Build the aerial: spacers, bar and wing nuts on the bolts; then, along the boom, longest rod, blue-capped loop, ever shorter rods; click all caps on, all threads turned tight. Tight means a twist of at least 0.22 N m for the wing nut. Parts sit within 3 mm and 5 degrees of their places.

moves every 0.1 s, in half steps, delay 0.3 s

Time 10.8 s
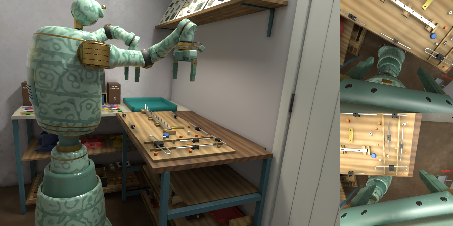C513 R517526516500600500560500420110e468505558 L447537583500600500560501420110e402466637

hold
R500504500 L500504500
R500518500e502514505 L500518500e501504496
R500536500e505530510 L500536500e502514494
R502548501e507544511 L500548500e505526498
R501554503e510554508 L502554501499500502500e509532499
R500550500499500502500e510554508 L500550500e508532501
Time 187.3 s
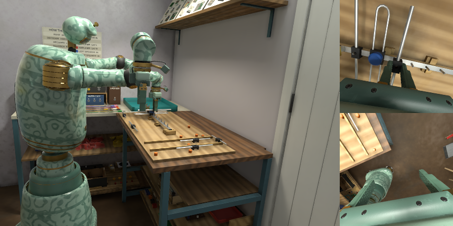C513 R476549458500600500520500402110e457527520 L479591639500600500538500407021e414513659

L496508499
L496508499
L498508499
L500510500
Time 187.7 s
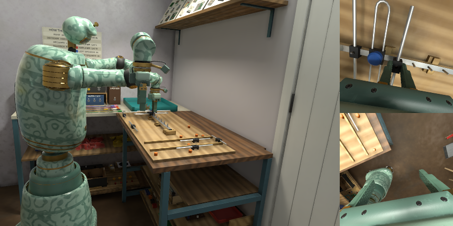C513 R476549458500600500520500402110e457527520 L478593639499600500537500407021e413514660

L500510500
L498510499
L498510499
L498510499
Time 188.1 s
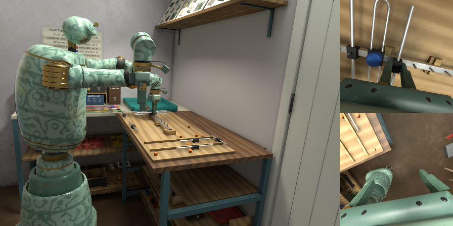C513 R476549458500600500520500402110e457527520 L478596639499600500537500407021e413515660

L498508499
L498510499
L498510499
L498510499
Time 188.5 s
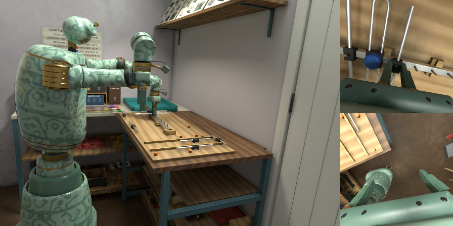C513 R476549458500600500520500402110e457527520 L478598639500600500538500407021e414517659

L498508499
L498504499
hold
hold
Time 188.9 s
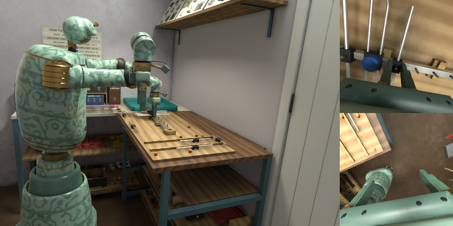C513 R476549458500600500520500402110e457527520 L478600639500600500537500407021e414518659

L498500499500500500510
L498500499500500500507
hold
hold
L500488500
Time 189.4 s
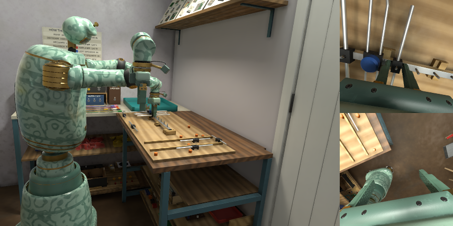C513 R476549458500600500520500402110e457527520 L478601639500600500537500407031e414518659

L498470499
L495450490500510500508
L487438473500528500500
L477444453500546500500
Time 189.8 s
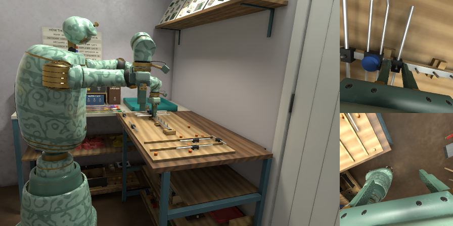C513 R476549458500600500520500402110e457527520 L478599639500600500537500407028e414518659

L469466435500554500500
L465482423500558500500
L462486419500560500500e508484490
L460488419499560502500e514486486
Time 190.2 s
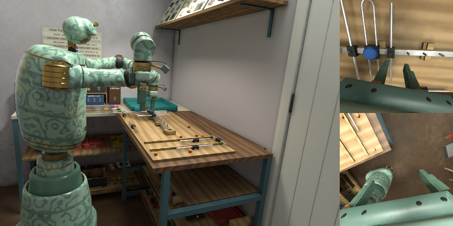C513 R476549458500600500520500402110e457527520 L474588631500600500514500401036e412513660

L460488419499560502500
L463496417499560502500
L462504419498558499500
L462514419498558499500
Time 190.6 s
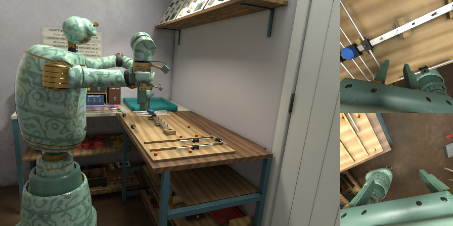C513 R476549458500600500520500402110e457527520 L466585614500600501469501405036e413510659

L463526422499560502500
L467534430499556502500
L470538437498552499500
L476534450498542499500
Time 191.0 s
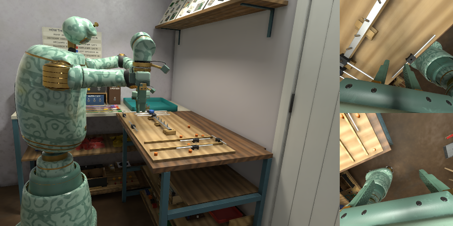C513 R476549458500600500520500402110e457527520 L459587596500600500431500428036e418511654

L481528465500530500500
L489518479500516500500
L493508489498506499500
hold
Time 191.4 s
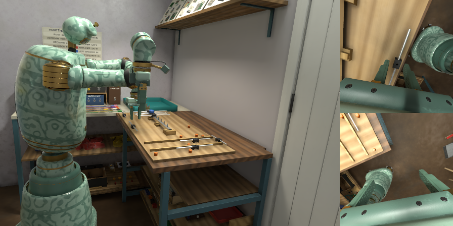C513 R476549458500600500520500402110e457527520 L453595584500600500410500457036e426516648

hold
hold
L495506513502500501500
L490516526
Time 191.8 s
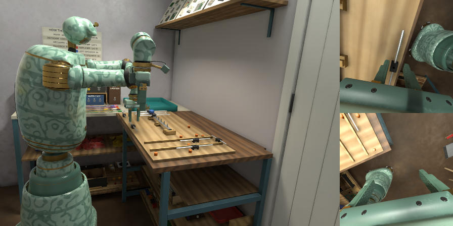C513 R476549458500600500520500402110e457527520 L452597582500600499408500461036e428518646

L487528529
L488536525500502500500
L492534514
L498526506
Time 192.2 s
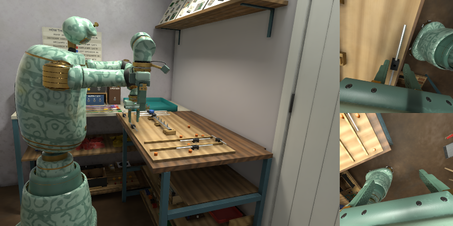C513 R476549458500600500520500402110e457527520 L451599586500600500408500461036e426519648

L499516502
L500508500
hold
hold
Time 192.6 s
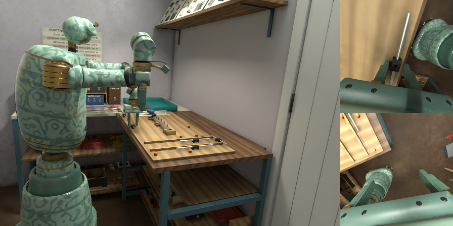C513 R476549458500600500520500402110e457527520 L450606588499600500407499462036e424524651

L498500499500500500464
hold
hold
L500498500
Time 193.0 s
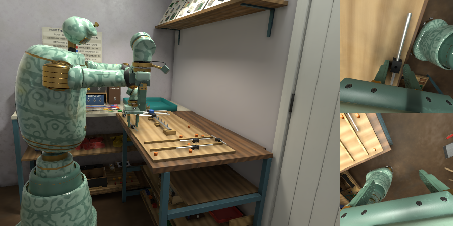C513 R476549458500600500520500402110e457527520 L450607588499600500407500462036e424525650

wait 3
L500482500
L501462503500496500500
L510448512500476500500
L520442525500454500500
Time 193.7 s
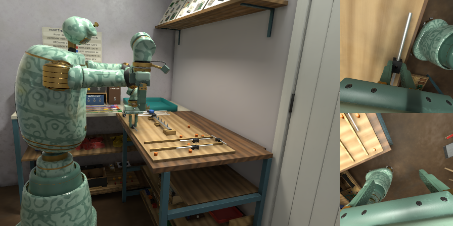C513 R476549458500600500520500402110e457527520 L450607588499600500407500462021e424525650

L533446538502444501500
L542454546502442501500
L547460550500442500500
L547462552500442500500
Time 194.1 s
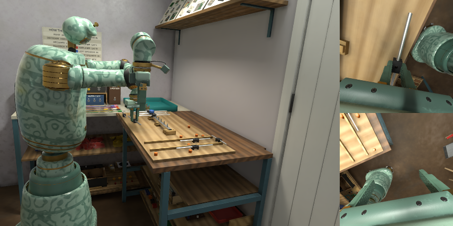C513 R476549458500600500520500402110e457527520 L451598590500600500413500451021e422518652

L547464552500442500500
L548468553500442500500
L550476555500442500500
L551486558503442499500
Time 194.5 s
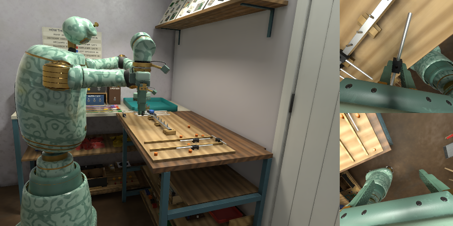C513 R476549458500600500520500402110e457527520 L462588602499600500447500415021e418512655

L553498557503440499500
L552510554501442498500
L547520550501448498500
L539524543501454498500e515510489
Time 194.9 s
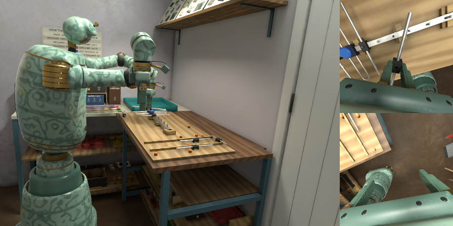C513 R476549458500600500520500402110e457527520 L473582614499600500488500401021e417509655

L528522532501466498500e515508489
L519516522501480498500
L509510510
L501502503500498500500
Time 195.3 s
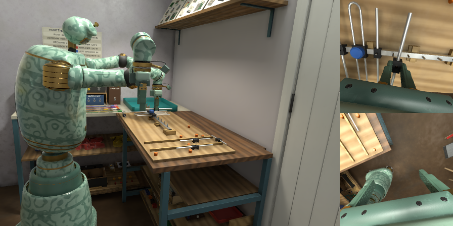C513 R476549458500600500520500402110e457527520 L482585624499600500524500403021e420510653

hold
hold
L498500499
L496504499
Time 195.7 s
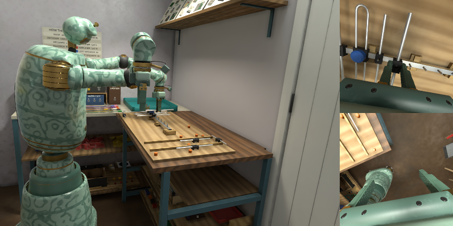C513 R476549458500600500520500402110e457527520 L486588628500600500538500407021e421512652

L494506498
L493508497
L493508497
L493508497
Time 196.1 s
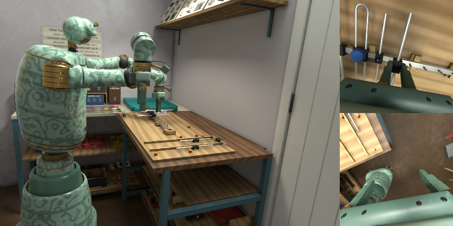C513 R476549458500600500520500402110e457527520 L485589628500600500537500407021e421512652

L493508497
L493508497
L493506497
L494506498
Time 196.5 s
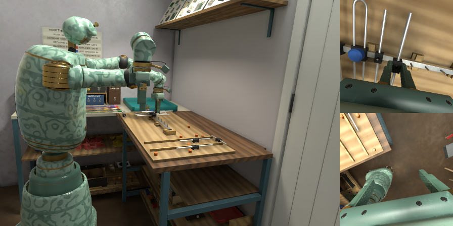C513 R476549458500600500520500402110e457527520 L484591627500600500537500407021e421513653

L494508498
L496510499
L498510499
L498510499
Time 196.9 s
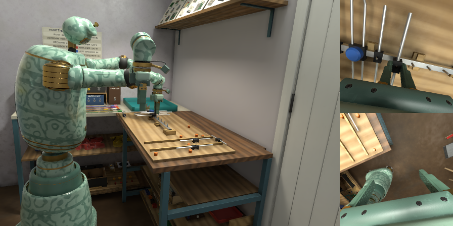C513 R476549458500600500520500402110e457527520 L483593627500600500537500407021e420513653

L498510499
L498510499
L498510499
L498510499
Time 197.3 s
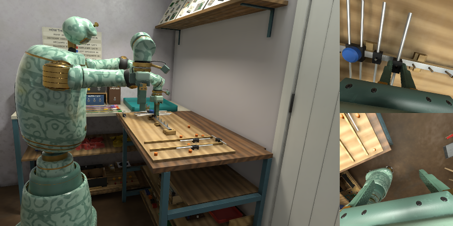C513 R476549458500600500520500402110e457527520 L482595627500600500538500407021e420514653

L498510499
L498510499
L498510499
L498510499
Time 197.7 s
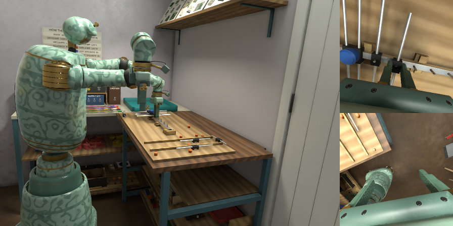C513 R476549458500600500520500402110e457527520 L482598627500600500537500407021e421516653

L498510499
hold
hold
hold
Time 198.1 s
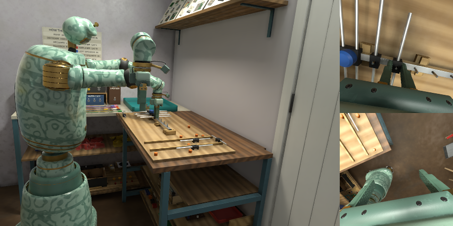C513 R476549458500600500520500402110e457527520 L483600627500600500537500407021e421517653

hold
hold
L496500499500500500510
L496500499500500500507
hold
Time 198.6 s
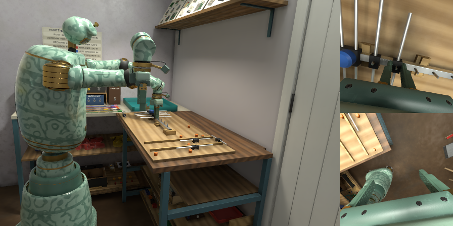C513 R476549458500600500520500402110e457527520 L483600627500600500537500407021e421518653

hold
L500494500
L500478500
L500458500
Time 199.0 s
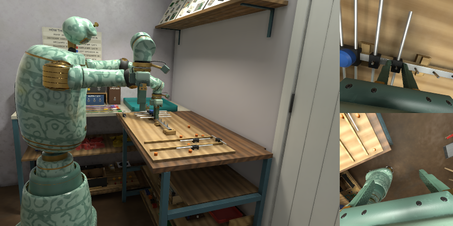C513 R476549458500600500520500402110e457527520 L482601627500600500537500407028e421518653

L498442499
L498436499
L500444500
L500458500
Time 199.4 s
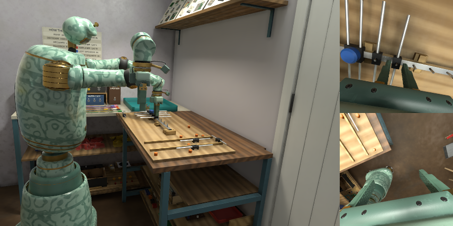C513 R476549458500600500520500402110e457527520 L482595627500600500537500407028e420515654

L500478500
hold
hold
hold
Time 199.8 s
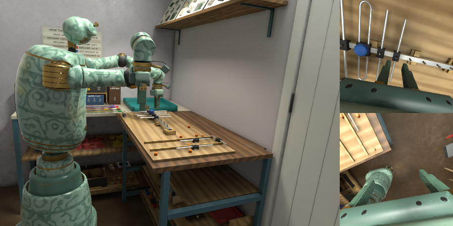C513 R476549458500600500520500402110e457527520 L482584627500600500537500407028e418510654

B502497494
L497498501 B505493485
B509489477
B512485468
L501500498 B514482460
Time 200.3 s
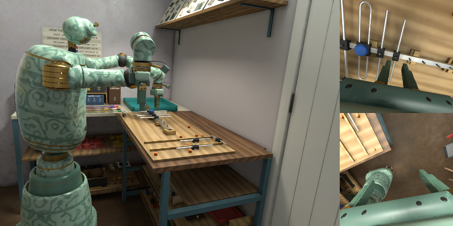C513 R476548457500600500519500402110e457527519 L483584626500600500537500407028e420509653

L499498497502500501500 B516479454
L499498497 B518476449
B519474446
B520473443
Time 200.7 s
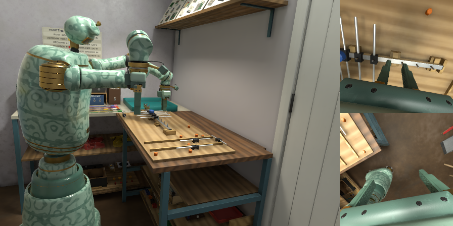C513 R474549441500600500510500400110e461527504 L497584608500600500528500404028e436509642

B520474443
B520474445
B519475447
B517477451
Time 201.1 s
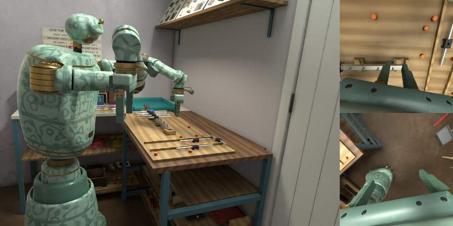C513 R467549413500600500494500400110e465527478 L517584575500600501512501401028e463509617

B515480458
B513484465
B510488473
B506492481
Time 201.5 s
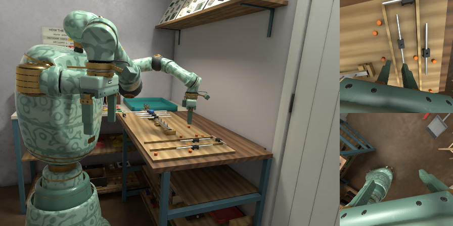C513 R457549388500600500478500402110e464527452 L531584539500600501496501400028e484509590

B503496491
hold
hold
hold
